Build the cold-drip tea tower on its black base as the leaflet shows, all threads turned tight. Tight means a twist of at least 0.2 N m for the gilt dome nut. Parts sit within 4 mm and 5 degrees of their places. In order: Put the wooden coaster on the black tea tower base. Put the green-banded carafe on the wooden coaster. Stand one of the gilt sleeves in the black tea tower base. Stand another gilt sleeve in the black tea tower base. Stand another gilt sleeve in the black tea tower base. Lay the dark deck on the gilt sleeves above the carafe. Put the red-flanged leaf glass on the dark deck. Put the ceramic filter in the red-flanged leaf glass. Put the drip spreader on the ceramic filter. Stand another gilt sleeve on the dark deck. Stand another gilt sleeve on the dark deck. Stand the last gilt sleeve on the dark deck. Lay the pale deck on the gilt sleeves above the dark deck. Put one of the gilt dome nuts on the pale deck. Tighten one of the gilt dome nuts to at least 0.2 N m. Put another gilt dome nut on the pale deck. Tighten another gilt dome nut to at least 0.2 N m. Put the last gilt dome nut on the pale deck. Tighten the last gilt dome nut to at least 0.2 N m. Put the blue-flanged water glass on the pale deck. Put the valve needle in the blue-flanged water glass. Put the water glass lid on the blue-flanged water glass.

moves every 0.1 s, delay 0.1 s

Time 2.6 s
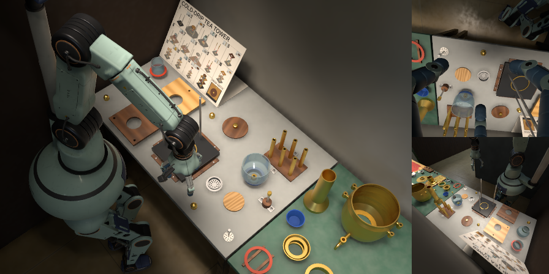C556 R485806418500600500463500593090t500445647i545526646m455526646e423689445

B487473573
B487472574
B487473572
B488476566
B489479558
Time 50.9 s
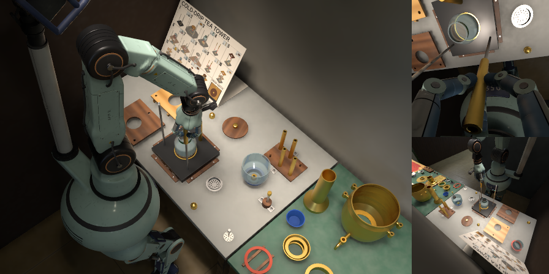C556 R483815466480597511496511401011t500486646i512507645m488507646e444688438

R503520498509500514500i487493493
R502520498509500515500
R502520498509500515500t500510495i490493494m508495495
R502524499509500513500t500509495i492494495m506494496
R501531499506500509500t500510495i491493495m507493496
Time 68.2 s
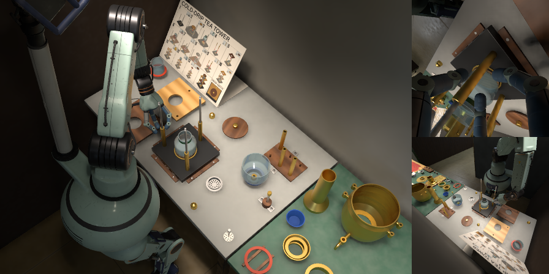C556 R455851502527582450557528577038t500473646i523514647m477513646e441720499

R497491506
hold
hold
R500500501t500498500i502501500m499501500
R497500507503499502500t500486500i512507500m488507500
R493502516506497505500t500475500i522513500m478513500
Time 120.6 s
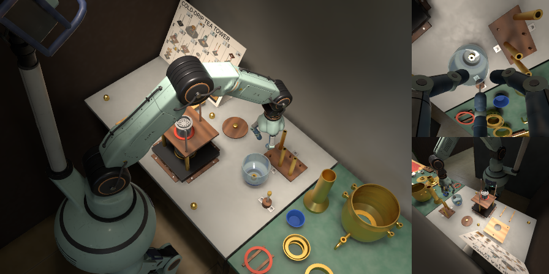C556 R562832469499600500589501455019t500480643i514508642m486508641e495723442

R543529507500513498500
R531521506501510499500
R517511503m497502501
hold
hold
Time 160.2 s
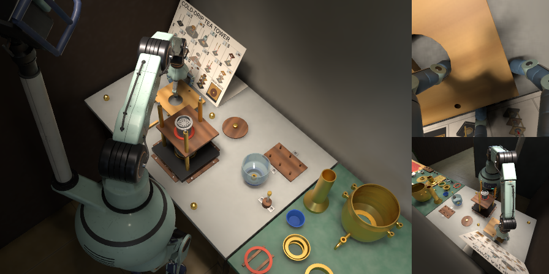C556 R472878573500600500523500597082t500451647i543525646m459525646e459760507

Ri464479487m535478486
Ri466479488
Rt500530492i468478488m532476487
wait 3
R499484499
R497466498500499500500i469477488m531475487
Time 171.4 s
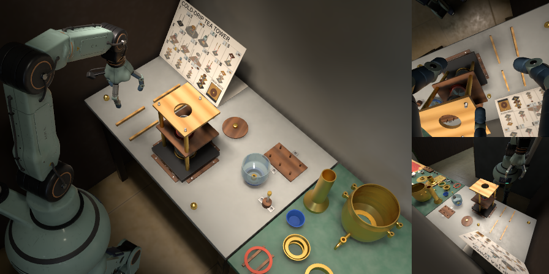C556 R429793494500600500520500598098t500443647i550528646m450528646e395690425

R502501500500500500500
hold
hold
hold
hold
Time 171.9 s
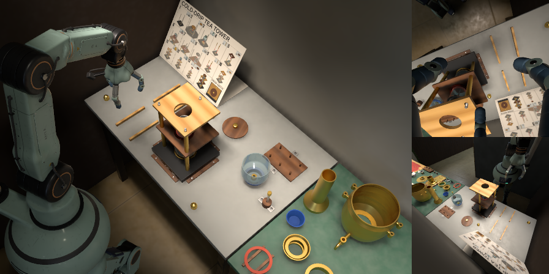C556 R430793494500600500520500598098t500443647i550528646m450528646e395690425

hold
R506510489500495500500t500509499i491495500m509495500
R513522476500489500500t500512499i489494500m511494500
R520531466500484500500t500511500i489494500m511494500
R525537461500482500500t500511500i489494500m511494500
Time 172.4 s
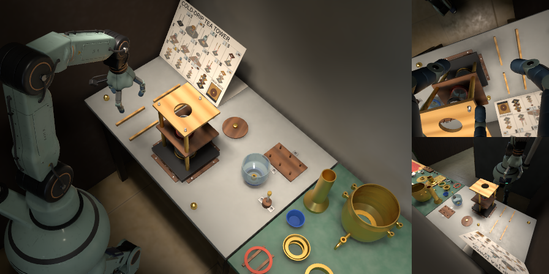C556 R433799487499600500509500600081t500452646i542524646m458524646e396690425

R527541457500481499500t500511500i490494500m510494500
R529542457500481499500t500503499i495497499m505497499
R530542459500481499500t500513497i483490495m517490495
R531542461500481499500t500504499i495497499m505497499
R533543462499480499500t500515497i484491495m516491495
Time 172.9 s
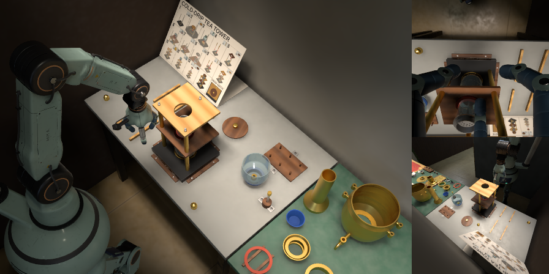C556 R449822464499600501473499596048t500466645i527515644m473515644e408693430

R535543464499480499500t500497502i506504503m494504503
R537544467500480499500
R538544468500479498500
R538543468499479498500
R538543468499479499500
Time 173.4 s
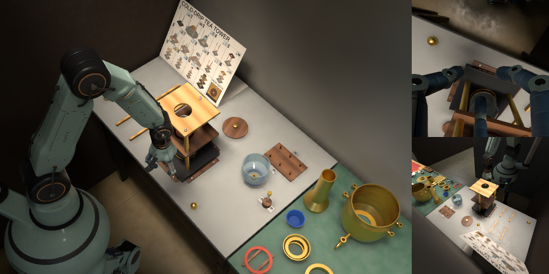C556 R468846445499600501438499578053t500465647i530518647m470517647e435707433

R538543469500480499500i501500500
R537542471500480498500
R531535476500483499500
R523525483500488499500
R512513491
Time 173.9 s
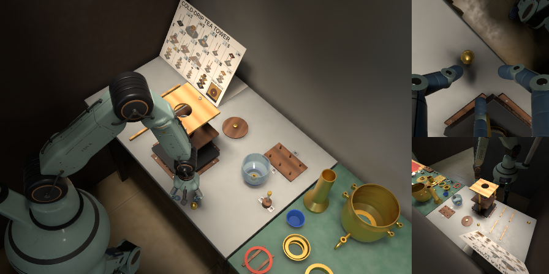C556 R487867430499600501415498553055t500465647i531518647m470518647e456724428

R504505497499498499500
hold
hold
R502512500t500506500i494497500m505497500
R504524499t500512500i489494500m511494500
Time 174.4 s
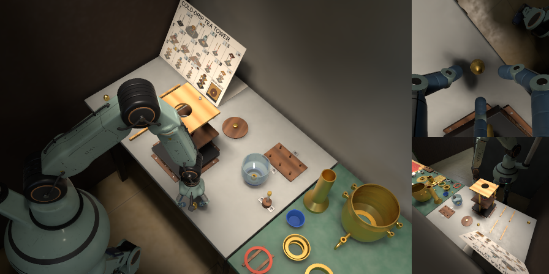C556 R489869429500600500413500549055t500465647i531518647m470518647e458727428

R504528499t500512500i489494500m511494500
R502525500t500512500i489493500m511493500
R500514500t500503499i496498498m503498498
R500504500t500508497i490494495m510494495
Rt500503499i496498498m504498498
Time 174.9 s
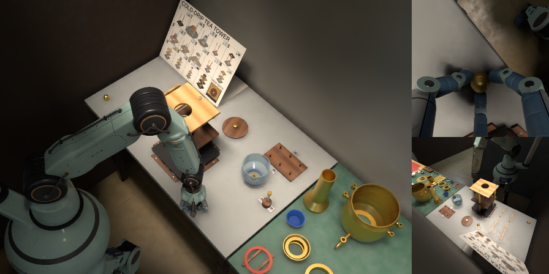C556 R490881429500600500413500549026t500479646i518510646m482511646e463736429

Rt500507498i491495497m509495497
Rt500511496i487492495m513492495
Rt500511495i486491493m513491493
Rt500511495m513492493
Rt500512495i486492493m513492493
R500498500i486491492m514491492
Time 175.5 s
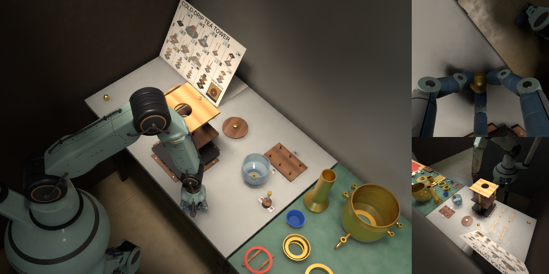C556 R490881429500600500413500549020t500481646i515509646m485509645e463736429

R500486501t500512494
R501471502500499499500t500513494i485491491
R502457506500495499500m515490492
R504448511500492500500t500514493i483490490m517489490
R505443514500491501500t500515493i482489490
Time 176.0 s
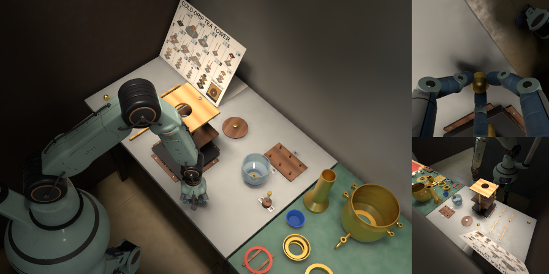C556 R491863431501600500410501544020t500481646i515509645m485509645e454722429

R505442515500490501500
R505443515500489501500
R505443515500489500500
R505442515500490500500
R505442515500490501500
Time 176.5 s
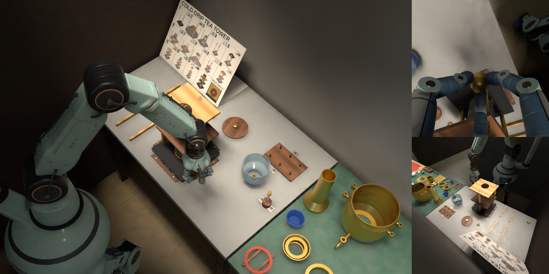C556 R494831439501600500403501526020t500481646i515509646m485509645e435705427

R505443515500489501500
R503445517500488501500
R496447524500486501500
R487454531500484500500
R480467538500482500500
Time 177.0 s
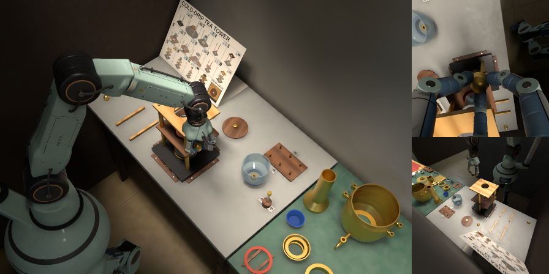C556 R492802451501600500400501501020t500481646i515509646m485509645e421697426

R476480543500481501500
R479496537500484501500
R485506526501489500500
R492506513501494500500i483488490m517489490
R497502504
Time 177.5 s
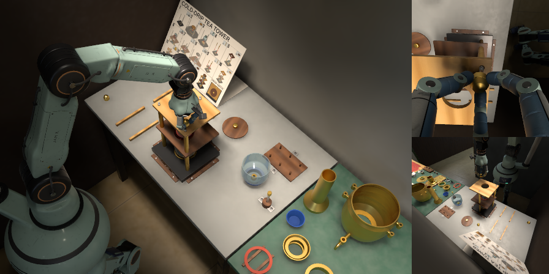C556 R483799468501600500403501476020t500481646i515509646m485509645e416696430

hold
hold
hold
hold
R501505497
R501510494500500501500
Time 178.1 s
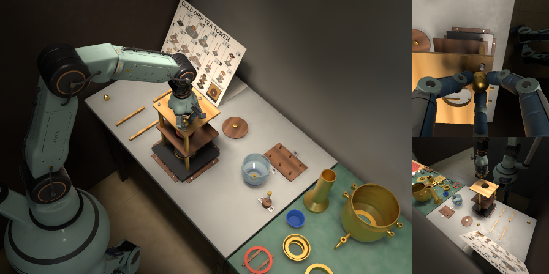C556 R483800467500600500403500476020t500481646i515508646m485509645e416696430

R501511496
R501509499
R500507500
R500505500
R500504500
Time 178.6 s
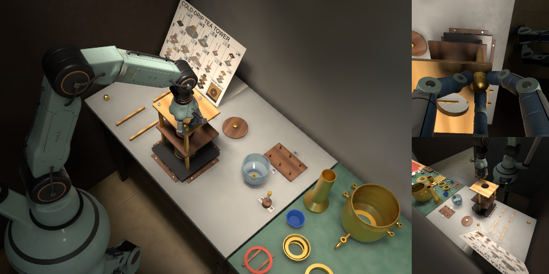C556 R483805466500600500403500476020t500481646i515508646m485509645e418697430

R500504500i483488489m516488490
R500505500
R499504500
R500502500
hold
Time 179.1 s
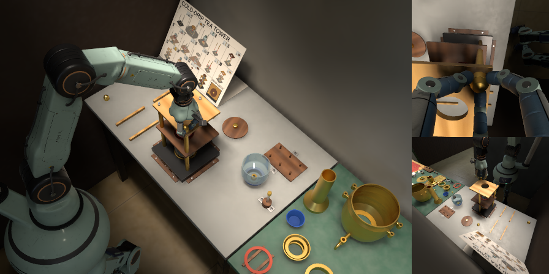C556 R483806466500600500403500476019t500481646i515508645m485508645e419697431

hold
R500502501500523500500
R500502501500546500500
R500501501500554500500t500515493i484490490m515488491
R500502501500556501500
R500502501500556501500
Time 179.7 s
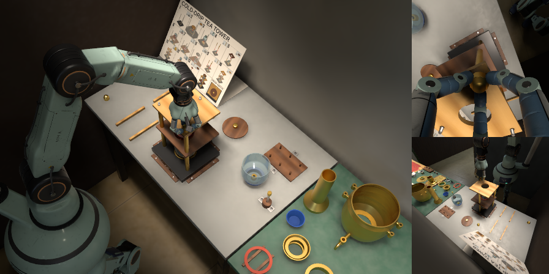C556 R483806466500600500413500549019t500481646i515508645m485508645e419697431

R501501500500556500500
R501502500500555500500
R500502500500555501500
R501502500500556501500
R501502500500556500500
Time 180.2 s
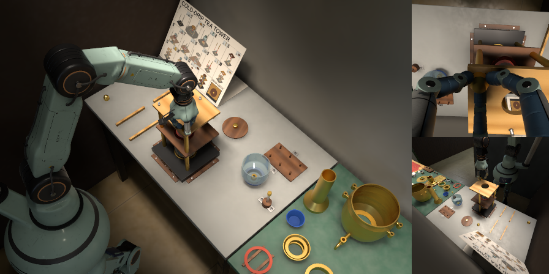C556 R483806466500600500498500600020t500481646i515508645m485509645e419697431

R500501500500556500500
R500502499500556500500
R500502499501556501500
R500502499501555501500
R500502499500556500500
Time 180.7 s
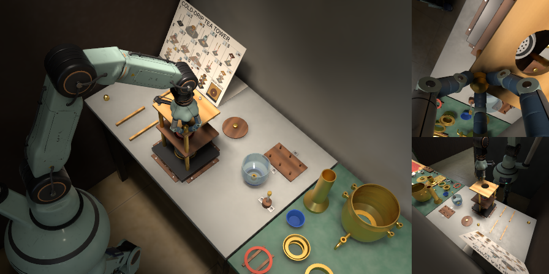C556 R484806466500600500585500552020t500481646i515508645m485509645e419697431

R500502499500556500500
R500502499500556500500
R499502499500556501500
R499502499500555501500
R499502499500555500500
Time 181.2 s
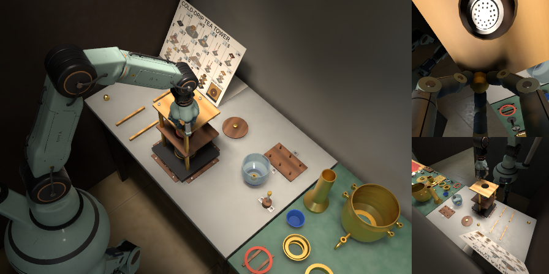C556 R484806466500600500588500453020t500481646i515508645m485509645e419697431

R499502500500556500500i485489491m514488491
R499502500500555500500
R499502500500556500500
R499502500500556500500
R499502500500556500500
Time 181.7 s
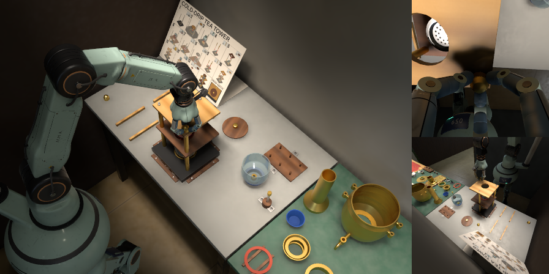C556 R483806466500600500502500400020t500481646i515508645m485509645e419697431

R499502501500555500500
R499502501500556501500
R499502501500552501500
R500502501500533500500
R500502500500512500500
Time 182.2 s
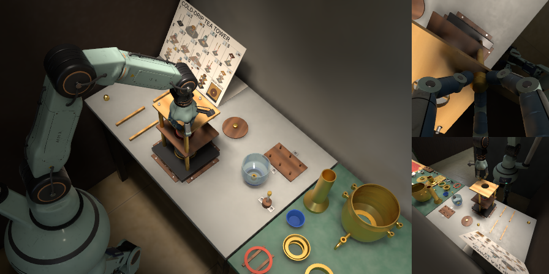C556 R483807466500600500424500435020t500481646i515508645m485509645e419697431

Ri484490491m513487491
hold
R500500500
hold
hold
hold
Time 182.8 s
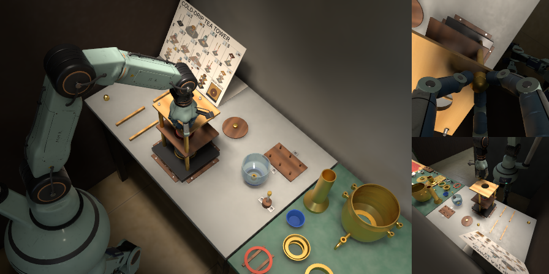C556 R483806466500600501423500437020t500481646i515508645m485508645e419697431

R500500500
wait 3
Rt500514493i485490492m513489492
R500501500500498500500t500507497i493495497m506494497
R500502501500495500500t500499500i501500500m499500500
R500502501499491500500t500498500i502501500m498501500
R500502501499484500500t500496500i504502500m496502500
R500501500500467500500t500496500m497502500
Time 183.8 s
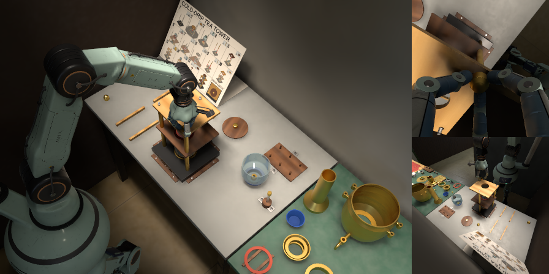C556 R483807466500600500433500426025t500478646i518510646m483509646e419697431

R500499500500450500500t500497500
R500499500500443500500t500499500i502501500m498501500
R501499500500442500500m498502500
R501499500500441500500t500499500i502502501m498502501
R500499500500442500500
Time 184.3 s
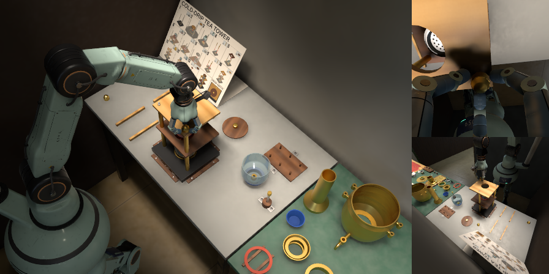C556 R483806466500600500529500404032t500475646i521511646m479512646e419697431

R500500500501443500500
R500500500500442500500m499501500
R500499500500441500500
R500499500500442500500i501500500
R500499500500442500500
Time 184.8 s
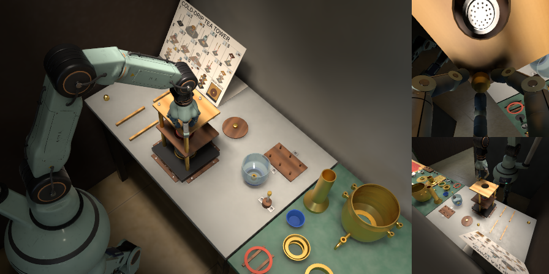C556 R483806466500600500598500482035t500474646i521512647m478513646e419697431

R500500500500442500500
R500500500500442500500
R500500500500442500500
R500500500500443500500
R500500500500442500500
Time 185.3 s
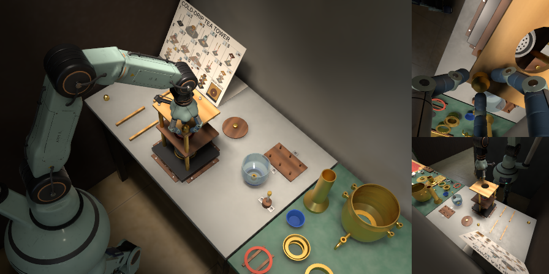C556 R483806466500600500560500580035t500474646i522512647m478513646e419697431

R500500500500443500500
R500500500500442500500
R500500500500441499500
R500500500500442499500
R500500500500441500500
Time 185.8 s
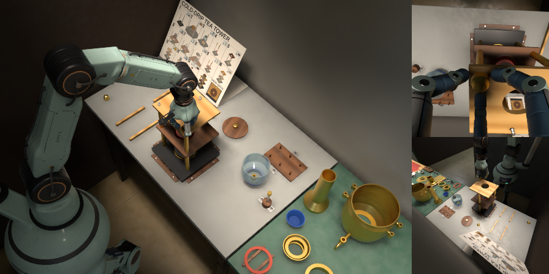C556 R483806466500600500457500590035t500474646i522512647m478513646e419697431

R500500500500442500500
R500500500500442500500
R500500500500441499500
R500500500500443499500
R500500500500446500500
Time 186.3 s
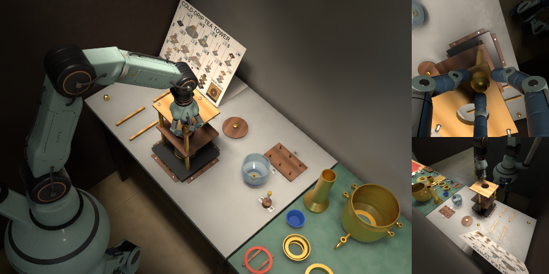C556 R483806466500600500400500501035t500474646i522512647m478513646e419697431

R500500500500467500500
R500500500500488500500
hold
hold
R500500500500504500500t500505500i495498500m504498500
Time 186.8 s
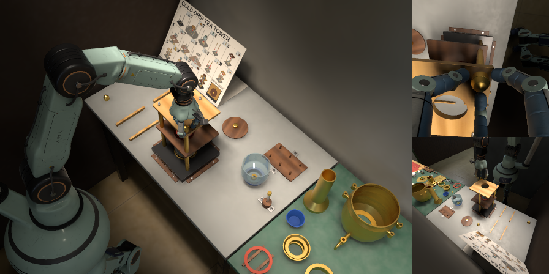C556 R483806466500600500404500472035t500474646i522512647m478513646e419697431

R500500500500507500500
R500500500500509500500i495497500m504498500
R500500500500514500500t500504500i496498500m504497500
R500500500500526500500t500502499i497498498m502498499
R500500500500539500500t500507497i491495495m508495496
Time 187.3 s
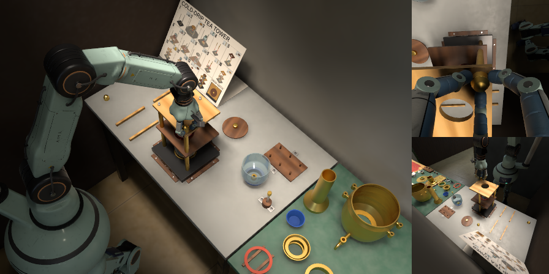C556 R483806466500600500400500498024t500480647i517510647m483510646e419697431

R500500500500550500500t500510495i485492492m512493493
R500500500500557500500t500512495i484491492m514491492
R500500500500559500500t500512494i484491491m515490491
R501500500500559500500t500513494i484491491m515489491
R501500500500559500500
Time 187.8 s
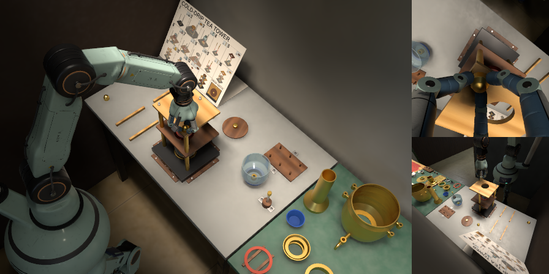C556 R483806466500600500448500586020t500482645i515509645m485510645e419697431

R500499500500559500500
R500499500500559500500
R500500500501559500500
R500500499501559500500
R500499499500559501500
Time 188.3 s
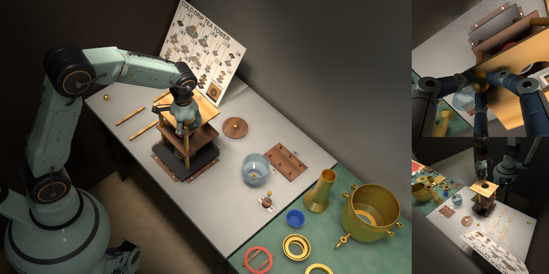C556 R483806466501600500554500584020t500482645i515509645m485510645e419697431

R500500500500560501500
R500500499500560500500
R500499499500559500500
R500500500500559500500
R500500500500559500500
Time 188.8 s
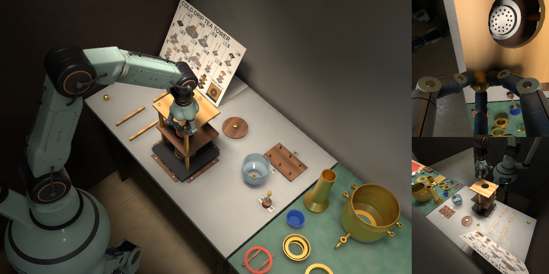C556 R484806466500600500599500487020t500482645i515509645m485510645e419697431

R499499499501559500500m514488491
R499500500501559500500
R499500500500560500500
R499499500500560500500
R499500500500560500500
